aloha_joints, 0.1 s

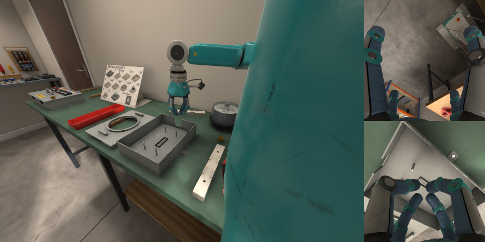R joints 10 69 -14 111 -110 93 124, 357 -460 148, 1 1 -100, 12 99 1, 16, tips 0 -17 120, 12 0 118, 0 12 118, -13 0 118. L joints 96 53 -64 83 -76 107 -37, 493 217 449, 0 0 -100, 0 -100 0, 126, tips 0 73 123, 73 0 123, 0 -73 123, -73 0 123. Torso joints 597. Base. Head -60 30. Camera 121 -79 366, 43 -75 -50, -87 -50 0
[1.680, 0.932, -1.117, 1.446, -1.334, 1.861, -0.645, 1.00, 0.000, 0.073, 0.123, 0.073, 0.000, 0.123, 0.000, -0.073, 0.123, -0.073, 0.000, 0.123, 0.178, 1.206, -0.250, 1.932, -1.925, 1.623, 2.173, 0.13, 0.000, -0.017, 0.120, 0.012, 0.000, 0.118, 0.000, 0.012, 0.118, -0.013, 0.000, 0.118, 0.597, 0.000, 0.000, 0.000, -1.047, 0.523]

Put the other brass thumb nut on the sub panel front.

[1.679, 0.932, -1.117, 1.448, -1.334, 1.861, -0.644, 1.00, 0.000, 0.073, 0.123, 0.073, 0.000, 0.123, 0.000, -0.073, 0.123, -0.073, 0.000, 0.123, -0.071, 1.319, -0.100, 2.018, -1.867, 1.523, 2.129, 0.29, 0.000, -0.025, 0.123, 0.025, 0.000, 0.123, 0.000, 0.025, 0.123, -0.025, 0.000, 0.123, 0.597, 0.000, 0.000, 0.000, -1.046, 0.523]
